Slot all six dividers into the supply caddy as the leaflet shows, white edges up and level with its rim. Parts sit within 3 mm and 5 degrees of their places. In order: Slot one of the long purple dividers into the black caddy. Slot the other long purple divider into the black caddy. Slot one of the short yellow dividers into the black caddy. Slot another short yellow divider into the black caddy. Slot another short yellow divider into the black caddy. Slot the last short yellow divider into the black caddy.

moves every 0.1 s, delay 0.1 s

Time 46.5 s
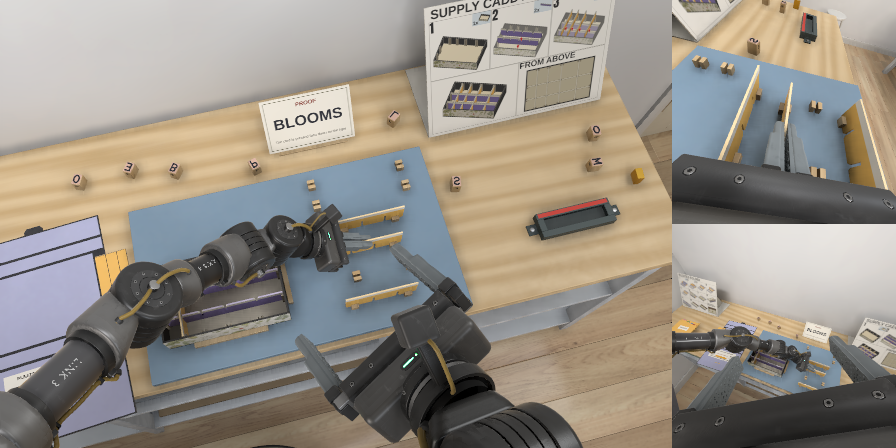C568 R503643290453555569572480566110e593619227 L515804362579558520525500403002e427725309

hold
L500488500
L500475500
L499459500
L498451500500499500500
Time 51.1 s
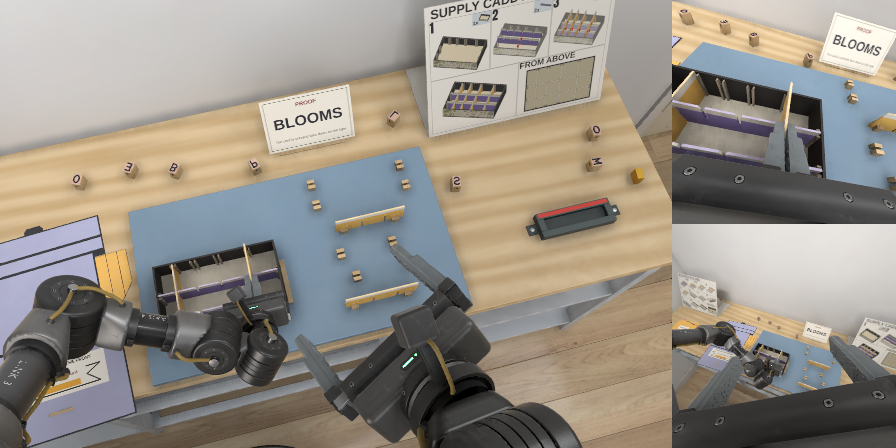C568 R503643290453555569572480566110e593619227 L457800341481558579597500524002e398736307

L500510499
L500506500
L500502500499500499512
hold
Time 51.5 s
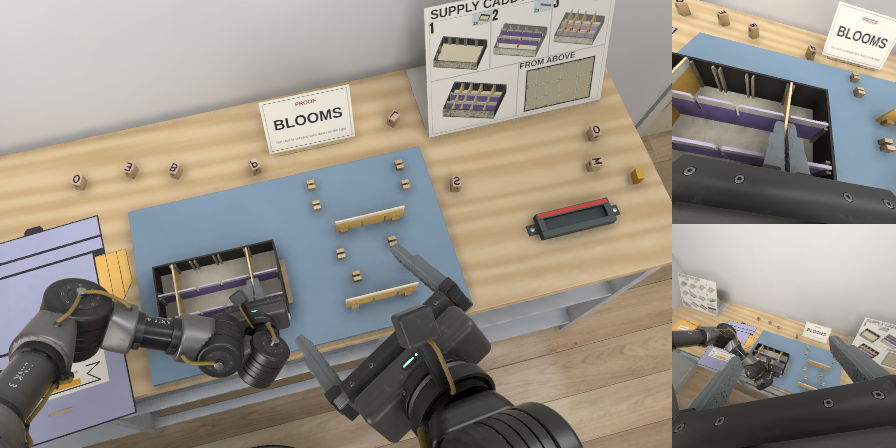C568 R503643290453555569572480566110e593619227 L457803341481558579597500524002e398737306

L499501500500500500500
hold
hold
hold
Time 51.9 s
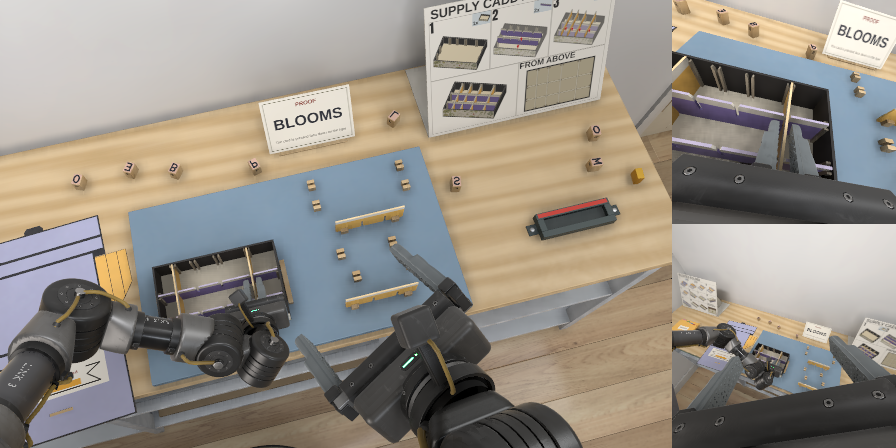C568 R503643290453555569572480566110e593619227 L457803341481558579597499524014e398737306

L500487500
L500472500500501500500
L500457504500505500500
L500449508500511500500
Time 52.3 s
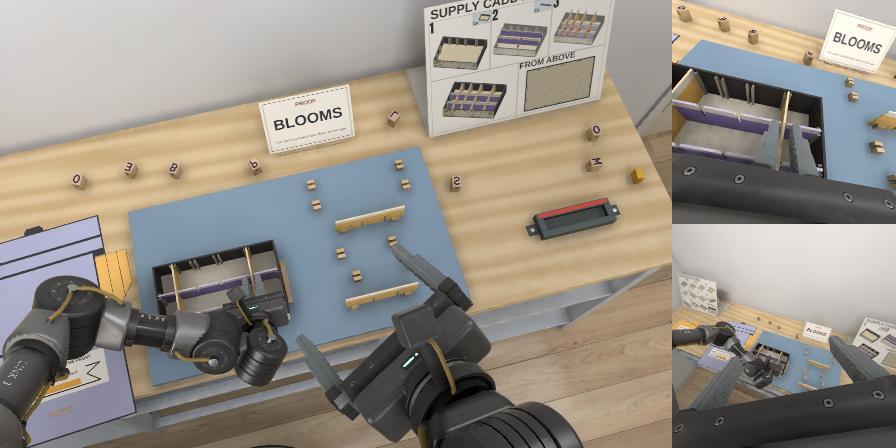C568 R503643290453555569572480566110e593619227 L457793341483559579598500521014e394735308

L500450514501521500500e466467522
L500456517501529500500e459453527
L500459515501533500500e458442528
L501461511500533500500e464431528
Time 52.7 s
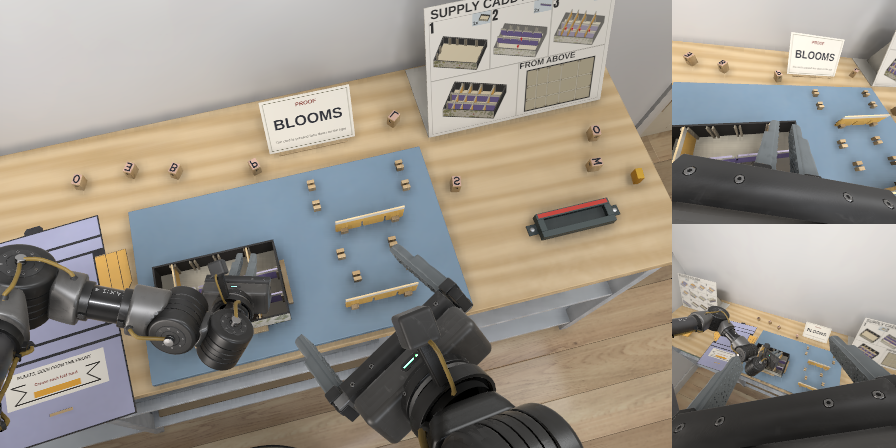C568 R503643290453555569572480566110e593619227 L457774347513558581599499484014e378717318

L500466506500529501500e476425525
L499474502500523501500e483434517
L498481500500517500500e483459506
L498485500499513500500e479480498
